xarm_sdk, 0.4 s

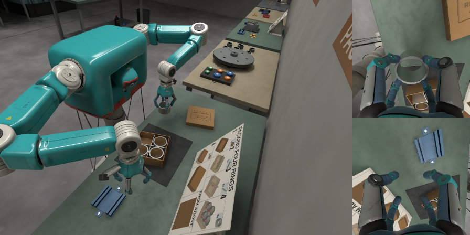R 383 -395 163, 1 1 -100, -35 94 1, 70, tips 0 -42 123, 41 0 123, 0 42 123, -41 0 123. L 281 90 120, -1 0 -100, 80 59 0, 61, tips 0 38 123, 38 0 123, 0 -37 123, -37 0 123. Base. Camera 607 -691 766, -23 72 -65, 92 38 9
right.set_servo_cartesian([382.9, -395.0, 162.8, 179.7, 0.8, -159.5])
right.set_gripper_position(470)
right.move_thumb(0.0, -41.6, 123.0)
right.move_index(41.1, 0.0, 123.1)
right.move_middle(0.0, 41.5, 122.9)
right.move_ring(-41.3, 0.0, 123.2)
left.set_servo_cartesian([280.5, 90.1, 120.2, -179.9, -0.4, 126.5])
left.set_gripper_position(414)
left.move_thumb(0.0, 37.8, 123.0)
left.move_index(37.6, 0.0, 123.0)
left.move_middle(0.0, -37.0, 123.1)
left.move_ring(-37.1, 0.0, 123.0)
base.move(0.0, 0.0, 0.0)

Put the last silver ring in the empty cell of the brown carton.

right.set_servo_cartesian([383.0, -395.1, 162.7, 179.7, 0.8, -159.5])
right.move_thumb(0.0, -41.8, 123.0)
right.move_index(41.2, 0.0, 123.2)
right.move_middle(0.0, 41.3, 123.0)
right.move_ring(-41.4, 0.0, 123.2)
left.set_servo_cartesian([276.1, -15.9, 120.9, -179.9, 0.1, 138.6])
left.set_gripper_position(312)
left.move_thumb(0.0, 25.8, 120.0)
left.move_index(19.6, 0.0, 118.0)
left.move_middle(0.0, -20.0, 118.1)
left.move_ring(-18.5, 0.0, 118.0)
base.move(-0.2, 0.0, 0.0)
